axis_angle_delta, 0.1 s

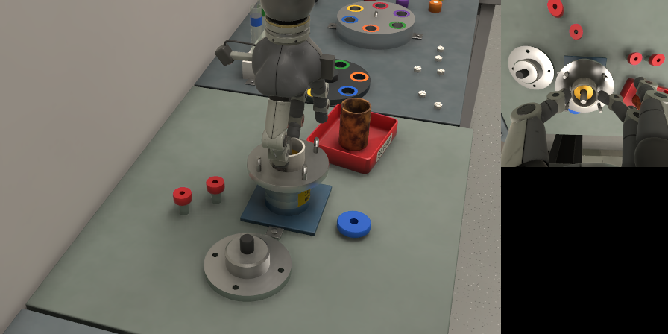R 547 -95 123, -1 0 -100, 0 -100 0, 45, tips 0 -35 175, 30 95 177, 0 33 177, -30 95 176. Camera 325 706 711, 26 -75 -61, -95 -31 -2

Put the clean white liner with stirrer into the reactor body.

position: 0.0 0.0 -0.8; rotation: 0.11 -0.95 -0.31 0.2; gripper: 3.0; thumb: 0.0 2.3 -0.8; index: 0.0 0.0 -0.1; middle: 0.0 -3.5 -1.4; ring: 0.0 0.0 0.0
